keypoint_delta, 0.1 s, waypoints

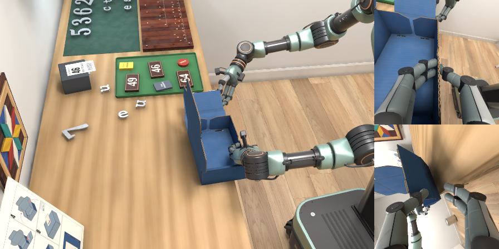R 124 1088 1275, -46 36 -81, 27 93 26, 30, tips 0 -25 145, 12 22 146, -12 23 147. L 179 1078 1004, -7 57 82, 98 -10 16, 0, tips 0 8 145, 12 -6 145, -12 -7 147. Base. Camera 1957, 0 69 72, 100 0 0

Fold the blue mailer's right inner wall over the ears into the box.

R488487496511502493506510503t500499500i500500501m500499500 L500502500505499500496500498t500480488i500513493m500517492 B500500500
